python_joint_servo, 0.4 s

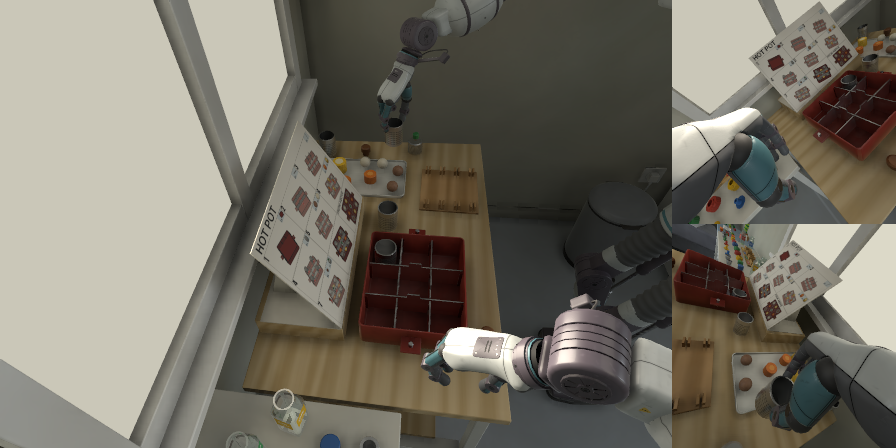R joints 96 59 -92 95 95 -42 -22, 737 -278 160, 0 -1 -100, 63 78 -1, 30, tips 21 23 153, 22 92 155, 9 53 81. L joints -2 66 23 117 69 -63 2, 549 514 213, 0 0 -100, -97 25 0, 44, tips 21 -26 153, 30 -90 155, 6 -90 154. Torso joints 505. Base. Camera 654 819 928, 18 -64 -74, -98 -18 -9
right.servo_j([1.676, 1.038, -1.611, 1.653, 1.658, -0.728, -0.386])
right.gripper.move(0.030)
right.move_thumb(0.021, 0.023, 0.153)
right.move_index(0.022, 0.092, 0.155)
right.move_middle(0.009, 0.053, 0.081)
left.servo_j([-0.033, 1.151, 0.400, 2.047, 1.197, -1.097, 0.038])
left.gripper.move(0.044)
left.move_thumb(0.021, -0.026, 0.153)
left.move_index(0.030, -0.090, 0.155)
left.move_middle(0.006, -0.090, 0.154)
torso.move(0.505)
base.move(0.000, 0.000, 0.000)

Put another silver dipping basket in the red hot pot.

right.servo_j([1.701, 0.985, -1.649, 1.819, 1.442, -0.714, -0.071])
right.gripper.move(0.016)
right.move_thumb(0.022, 0.037, 0.151)
right.move_index(0.024, 0.078, 0.153)
right.move_middle(0.009, 0.056, 0.079)
left.servo_j([-0.033, 1.151, 0.394, 2.045, 1.195, -1.095, 0.037])
left.move_index(0.030, -0.090, 0.154)
torso.move(0.507)
